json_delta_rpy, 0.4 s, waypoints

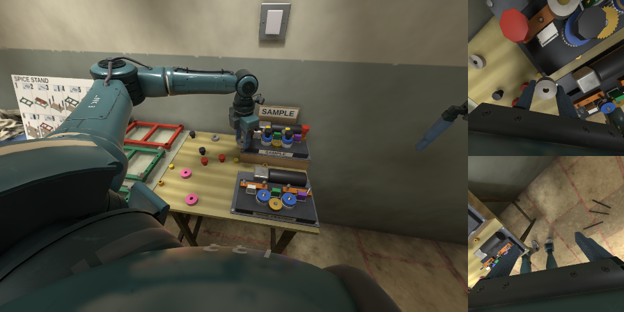R 546 -194 264, 0 0 -100, 0 -100 0, 110. L 484 287 117, 0 1 -100, -38 -92 -1, 40. Base. Camera 96 48 480, 59 42 -69, 58 -81 0

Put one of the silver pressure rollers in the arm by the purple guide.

{"right": {"position": {"x": 0.0, "y": -0.3, "z": -0.8}}, "left": {"position": {"x": -23.9, "y": -102.5, "z": 24.8}, "rotation": {"roll": -0.4, "pitch": 0.1, "yaw": 25.9}, "grip": 0.34}}
